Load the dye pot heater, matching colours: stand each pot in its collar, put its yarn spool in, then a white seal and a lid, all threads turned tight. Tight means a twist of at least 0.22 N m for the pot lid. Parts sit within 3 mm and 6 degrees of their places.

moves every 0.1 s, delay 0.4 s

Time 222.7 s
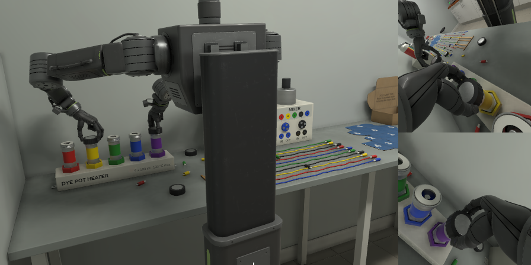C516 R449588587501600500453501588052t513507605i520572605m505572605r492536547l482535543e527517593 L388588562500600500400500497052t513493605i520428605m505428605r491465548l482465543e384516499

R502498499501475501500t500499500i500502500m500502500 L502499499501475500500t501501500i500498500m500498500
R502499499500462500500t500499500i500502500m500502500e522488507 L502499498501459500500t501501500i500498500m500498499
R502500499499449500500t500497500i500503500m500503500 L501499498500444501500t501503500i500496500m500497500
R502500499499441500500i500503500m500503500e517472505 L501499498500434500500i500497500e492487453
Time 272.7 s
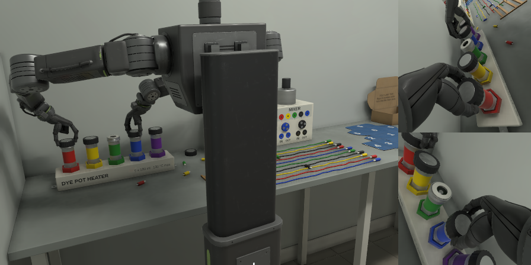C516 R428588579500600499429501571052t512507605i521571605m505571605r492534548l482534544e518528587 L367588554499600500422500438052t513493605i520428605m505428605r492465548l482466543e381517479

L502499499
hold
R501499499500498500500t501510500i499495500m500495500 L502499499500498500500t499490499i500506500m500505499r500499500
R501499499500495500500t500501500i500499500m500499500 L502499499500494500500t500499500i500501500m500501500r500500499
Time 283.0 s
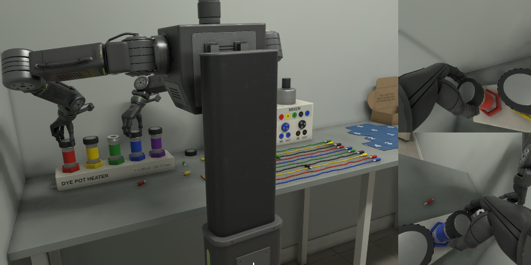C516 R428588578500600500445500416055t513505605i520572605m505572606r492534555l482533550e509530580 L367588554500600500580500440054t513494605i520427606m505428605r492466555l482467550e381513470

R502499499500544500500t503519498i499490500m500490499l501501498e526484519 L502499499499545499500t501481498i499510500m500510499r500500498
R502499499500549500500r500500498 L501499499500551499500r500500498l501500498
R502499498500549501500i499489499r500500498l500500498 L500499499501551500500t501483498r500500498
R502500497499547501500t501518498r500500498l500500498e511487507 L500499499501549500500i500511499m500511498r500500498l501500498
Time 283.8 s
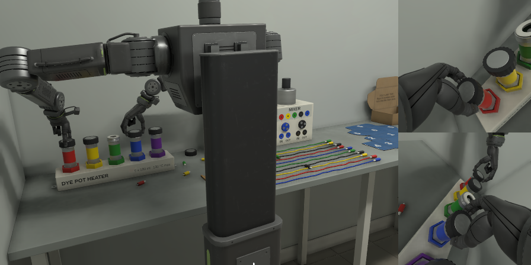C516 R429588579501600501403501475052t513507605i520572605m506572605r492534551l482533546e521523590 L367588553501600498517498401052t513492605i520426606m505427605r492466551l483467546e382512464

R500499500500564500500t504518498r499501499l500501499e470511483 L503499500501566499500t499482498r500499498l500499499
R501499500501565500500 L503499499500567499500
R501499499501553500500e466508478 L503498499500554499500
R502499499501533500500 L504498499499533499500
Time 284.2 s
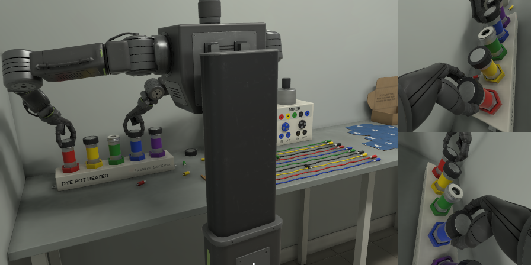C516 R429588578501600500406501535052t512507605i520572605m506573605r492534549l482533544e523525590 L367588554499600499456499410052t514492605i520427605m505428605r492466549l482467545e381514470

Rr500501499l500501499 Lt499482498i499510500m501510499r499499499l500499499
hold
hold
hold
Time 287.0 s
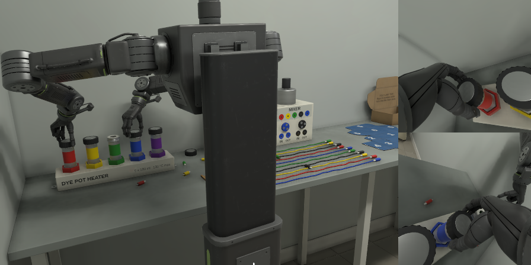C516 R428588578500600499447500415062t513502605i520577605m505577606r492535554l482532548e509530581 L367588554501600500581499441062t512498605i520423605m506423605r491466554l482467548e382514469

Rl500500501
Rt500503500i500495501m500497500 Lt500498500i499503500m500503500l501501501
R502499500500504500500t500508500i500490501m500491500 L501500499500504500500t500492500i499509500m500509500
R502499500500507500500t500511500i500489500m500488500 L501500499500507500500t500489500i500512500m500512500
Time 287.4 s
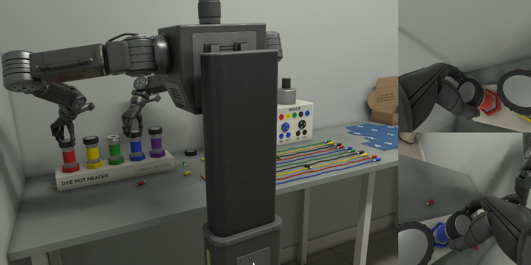C516 R429588578500600500449500414062t513502605i520577605m505577606r492535555l482532549e508529579 L368588554500600500583500444062t512498605i520423605m506423605r491466555l482467549e381514470

R503499500500510500500t500502500i500500499m500500499 L501500499500510500500t500501500i500502500m499500500
R503499500500511500500t501509500i499498500m500500499r500500498l500501498 L502500500500511500500t500494500i500501500m500501499l500500499
R503500500500515500500t502517499i499494500m500496499l501500498 L502500499500515500500t500486500i499504500m500504499r500500497l500500498
R502499499500522500500t502517499i499491500m500493499r500500497 L502499499500522500500t500481499i499507500m500507499l501500498
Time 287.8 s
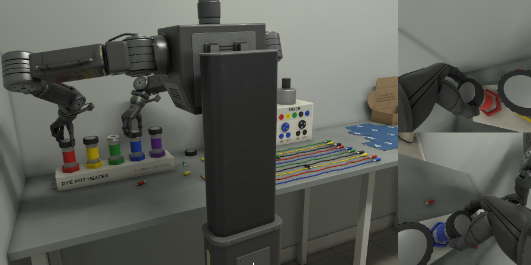C516 R428588578500600500448500415055t513505605i520572606m505572606r492534555l482532550e508529579 L367588554500600500582500442055t513495605i520428605m506428605r491466555l482468550e381514470

R501499499501534501500t502518498i499488499m500490499l501500498 L501500499500535499500m500507499l501500498
R501499499501545501500m500490499r500500498 L501500499500546499500t500482498i499510499m500510498r500500498l501499498e500494491
R501499500500550501500r500500498l500500498 L501500499500551499500r500500498l501500498
R502499499499549501500r500500498l500500498 L501500499501550500500r500500498l500500498
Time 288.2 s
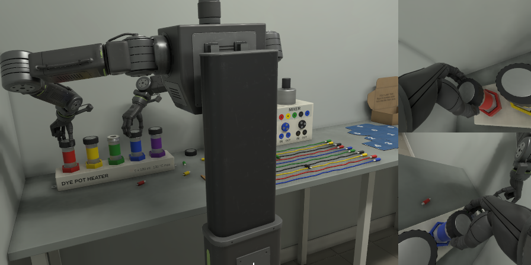C516 R429588579501600500436501423053t512507605i520573605m505574605r492534554l482533549e512530582 L367588554500600499572499431054t513494605i520428605m505428605r491466554l482468549e382514468

R502499498499548501500m499491499r500500498e511489507 L500500500501549500500m500510499r500500498l500500498
R502500498499549500500e506505501 L500500500501551500500
R501499499499553501500r500500498l500501498 L501499500501554500500t499483498r500499498l500500498
R501499500500558501500 L502499500501559499500
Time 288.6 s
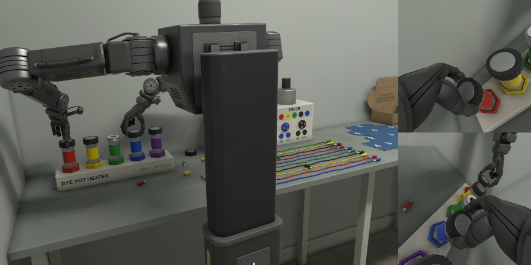C516 R428588579501600502407501463052t513507605i521572605m506572605r492534551l483533546e520526588 L367588554501600498529498404052t513493605i520428605m505428605r491466551l483467547e382513464

R500499500501562501500e480515487 L502499500501563499500
R501499500501564500500e469511482 L502499500501566499500t498483498r500499498l500499499
R501499500501565500500t502518498r500501499l500501499e463506478 L502499500500566499500
R502499500501551500500 L503499499500552499500
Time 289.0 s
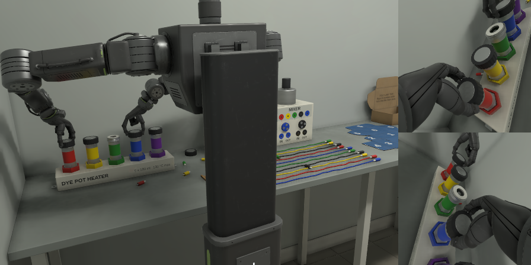C516 R429588578501600500402501520052t513507605i520572605m505572605r492534549l482533544e523525590 L367588554499600498471498404052t514493605i520428605m505428605r492466549l482467545e382513468

R502499500501531500500 L503499499499531499500
L503499499
Rt502519498r499501499
hold
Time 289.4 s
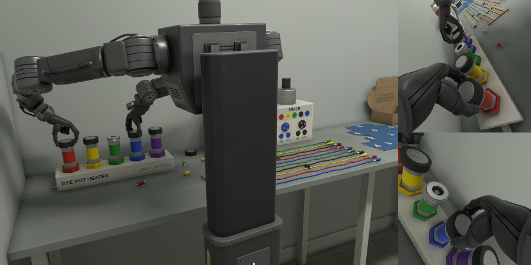C516 R428588578500600499440501580052t513507605i520572605m505572605r492534548l482534543e516529585 L367588554499600500413500450052t513493605i520428605m505428605r492464547l482466543e382518483

hold
hold
hold
hold
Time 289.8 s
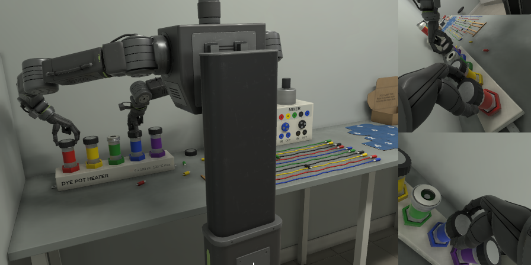C516 R429588578500600500455500589052t513506605i520571605m505572605r492535547l482535543e511530582 L367588554500600500406500466053t513493605i520428605m505428605r492464547l482466543e383520491

L503498499
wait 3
R502499500500496500500t500513499i499493500m500495499r500501500 L502498499500496500500t499489499i500506500m501506499l500499500
R502499500500491500500t500503500i500498500m500499500r500501500 L502498499500491500500t500497500i500501500m500501500l500499500
R502499500500483500500t500499500i500501500m500501500r500499500 L502498499500483500500t500501500i500499500m500499500l500501500e497494487
R502499499500475500500t500499500i500502500m500502500r500499500 L502499499500475500500t501501500i499498500m499499500l500501500
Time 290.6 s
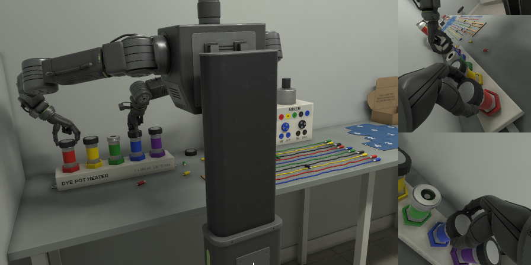C516 R428588578501600500455500589052t514506605i520571605m505572605r491535547l482535543e511530582 L367588554500600499406500466052t512493605i520428605m505428605r492464547l482466543e383520491

R502499499500461500500t499499500i500502500m500502500e524499514 L501499499500460501500t501502500i500498500m500498500
R502499499500448500500t499498500i500502500m500503500 L501499499500447501500t501502500i500497500m500498500
R502499499499439501500t500497500i500503500m500503500 L501499498500438501500t500503500i500497500m500497500
R502499499499437501500t500498500 L502498498501435500500t500502500
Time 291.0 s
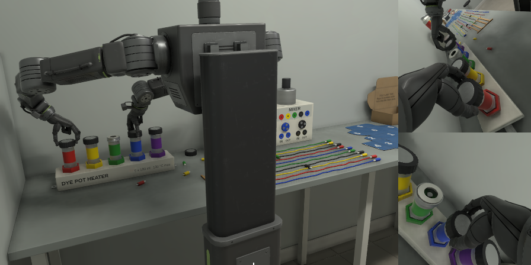C516 R429588579501600500445501583056t514504604i520573605m505573605r491535547l482535543e512530583 L367588554500600499411500455055t511495604i520427605m505427605r492464547l481466543e382519488

R502498500499441501500r500500501l500500501 L502498499502439500500
R501497501500447502500 L503498500502445500500r500500501l501500501
R500498502500452502500 L503498500502450500500
R500498501499453502500r500500501 L503498500502452500500r500502502l501500503
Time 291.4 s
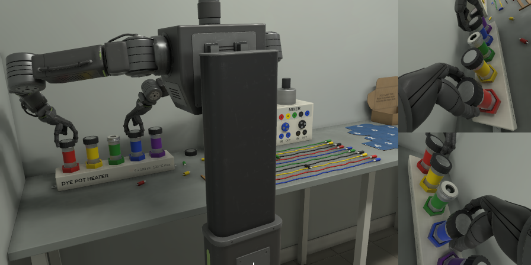C516 R429589578502600500412502547060t513503604i520575605m505575605r491535547l482535543e521528588 L367589554499600498444498417060t512497604i520424605m505425605r492464547l481467543e381516475

R501499500499452501500t499500500r500499502l501499503 L502498501501451500500r500503503l500501503
R501499498499448500500r500499505l500499503 L501498501501447501500r500502503l500501502
R501499498500443500500l500499504e455506473 L501498501501441501500l500500501
R501499498500449501500l500499503 L500498501502448502500r500500502l501500501
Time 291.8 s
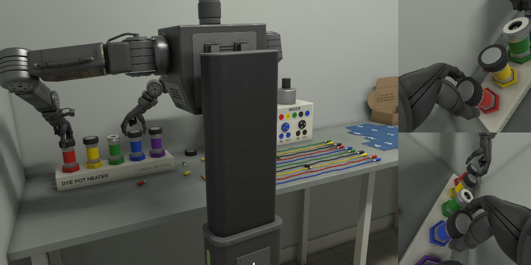C516 R429588579501600501403502477062t514502604i520577605m505577605r492535548l482535544e523525590 L367589553501600498514498401062t512498604i520423605m505423605r492465548l482467544e382513465

R501498498500467502500r500500503 L499498500502465501500
R502498498500485501500r500500502l501499502 L500498500501484501500r500500502l500500501
Ll500500501
Rr500500501 Lr500500502l500500501
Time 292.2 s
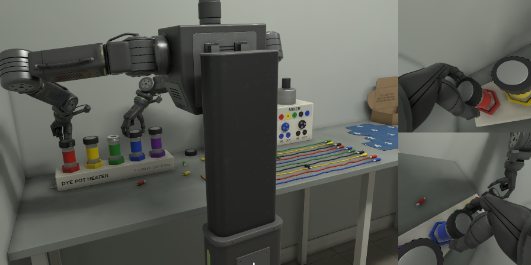C516 R429588579501600501433501426062t513502604i520577605m505577605r492534553l482534547e515531584 L368588554502600499569498428063t512498604i520423605m505423605r492467551l482467546e382513466

R502499499 Ll500500501
Rt500503500i500497500m500497500 Lt500497500i500503500m500503500r500499502l500500502
R501499499500503500500t500509500i500491500m500492500 L501499499500504501500t500492500i500509500m500508500
R501499499500507500500t500505500i500496500m500494500 L501499499499507501500t500495500i500504500m500506500
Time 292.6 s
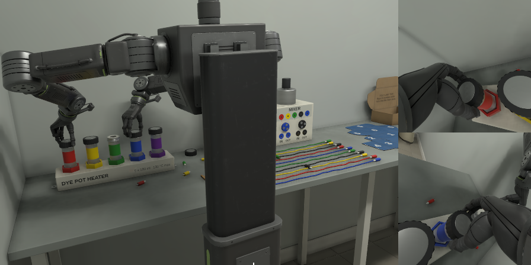C516 R429588579500600500450500414062t513502604i520577605m505577605r492534555l482532550e508530580 L367588554501600500583500444063t512498604i520423605m505423605r492467553l482467548e381514470

R502499499500510500500t500506500i499498500m500498500r500500499 L502499499499510501500t500494500i500503500m500502500
R502499499500511500500t501512500i499495500m500496499r500500498l500501498 L502499499500511500500t500488499i500505500m500504499r500500498l501499498
R502499499500515500500t501519499i499492500m500493499r500500497l501500498 L502499499500515500500t500481499i499509500m500507499
R502499499500521500500i499491500m500492499l501500498e517497512 L501499499500521500500r500500497
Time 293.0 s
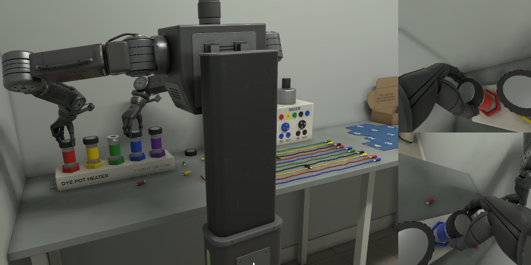C516 R428588579500600500448500414055t513506604i520573605m505573605r492533555l482532550e508530579 L367588554500600500582500443055t512495605i520427605m505427605r492466555l482467550e381514470

R502499499500534501500t502519498i499490500m500490499r500500498l501500498 L502499499500534500500t501481498i499512500m500510499l500500498
R502499500500545501500r500500498l500500498 L502500499500546500500r500500498l500500498
R502499499500551501500r500500498l500500498e523476518 L502500498500552500500r500500498
R502499499499550501500r500500498l500500498e515476513 L501499499501552500500r500500498l500500498
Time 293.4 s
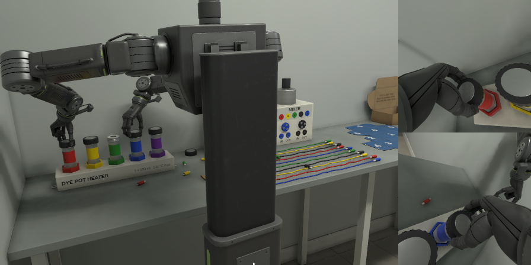C516 R429588579501600501439501421053t512507605i520573605m505573605r492534554l482533548e512530582 L367588554500600500575500433053t513493604i520427605m505427605r492466554l482467548e382514468

R502500498499548501500e509491506 L500500499501550500500
R502500498499549501500i499489499r500500498l500501498e506507501 L500500500500550500500t500482498i499512499m501511498r500500498l500500498
R501499499499552501500 L501499500500553500500
R501500499500556501500 L502499500500557499500
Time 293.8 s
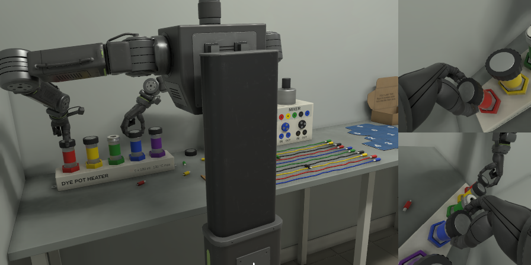C516 R429588579501600502407502463052t513508605i520573606m505572605r492533551l482533546e521526588 L368588553500600499530499404052t513492605i520427605m504427605r492466551l482466546e382513464

R500499500500560500500r500501499l500501499e481516487 L502499500501562499500r500499498l500499499e500512545
R501499500500563500500e472512483 L503499500501565498500
R501499500501565500500e463508478 L503499500500567499500
R501499500501553500500e467503480 L503499500500554499500
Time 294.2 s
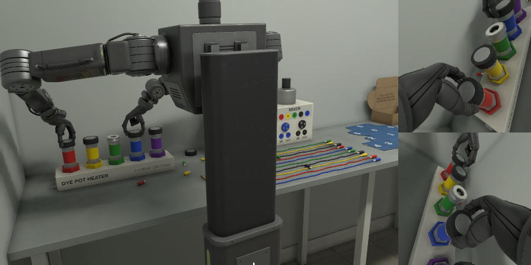C516 R429588578501600500402501519052t512508605i520573605m505573605r492533549l482534544e523525590 L367588554499600499471498404052t513492605i520427605m505428605r492466549l482466544e382514467

R502499500501533500500i499490500r500501499l500501499 L503499499499533499500t499482498m501510499r499499499
hold
R502499499 L503499498499504500500
hold
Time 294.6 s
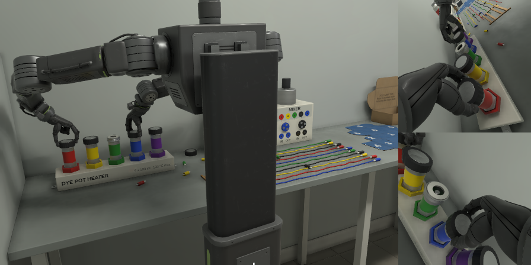C516 R429588578500600499439501579052t512507605i520572605m505572605r492534548l482534543e516529585 L367588554499600501414500449052t513492605i520428605m505428605r492465548l482465543e382518482

Rm500492498r499501500
R502499499500499500500t502514499i499494500m500494499 L502499499500499500500t500487499i499508500m500507499
R502499499500496500500t501504500i500498500m500498500r500501500 L502499499500496500500t500496500i500502500m500502500
R502499499500491500500t500499500i500501500m500501500r501499500 L502499499500491500500t500501500i500499500m500499500
